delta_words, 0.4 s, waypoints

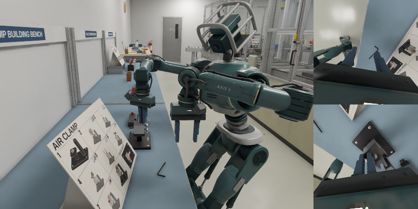R -63 387 990, 1 100 1, -87 0 50, 8. L 101 336 694, -1 100 -1, -100 -1 -5, 50. Base. Camera 517, 0 30 95, 100 0 0

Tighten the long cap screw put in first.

R left 1 down 1 near 1 cw 55 close 8 L down 1 tipaway 0 B500500500
